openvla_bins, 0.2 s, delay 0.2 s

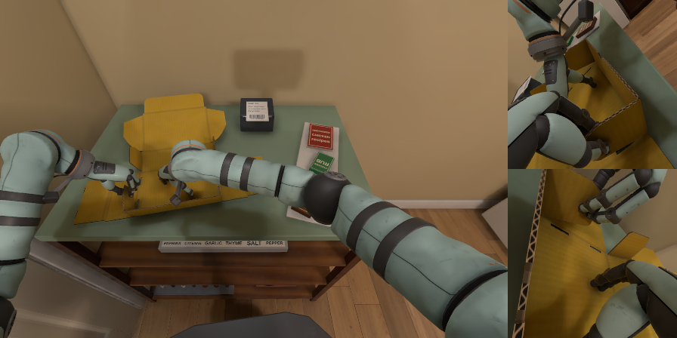R -221 51 643, 3 54 84, -88 -38 28, 81, tips 14 -10 102, 18 84 106, 4 89 105. L -322 60 576, -3 62 79, -94 25 -23, 0, tips 14 -31 104, 19 -41 104, 5 -42 105. Base. Camera 537, 1 -65 -76

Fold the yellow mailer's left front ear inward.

128 128 128 128 128 128 218 128 128 128 128 128 128 128 128 128 130 131 122 134 127 129 0 129 127 127 128 128 128 128 128 128 128 128 128
